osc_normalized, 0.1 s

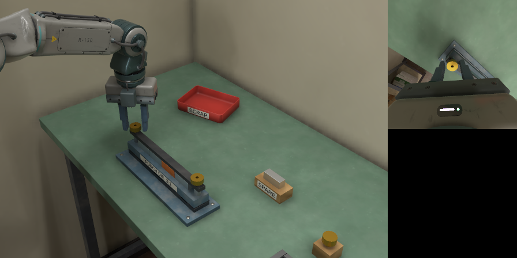R 617 139 93, -1 0 -100, 47 -88 0, 36. Camera -74 -520 730, 67 47 -57, 56 -82 -2

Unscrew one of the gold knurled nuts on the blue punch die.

[-0.003, -0.001, 0.000, 0.000, 0.000, -0.004, 0.59]
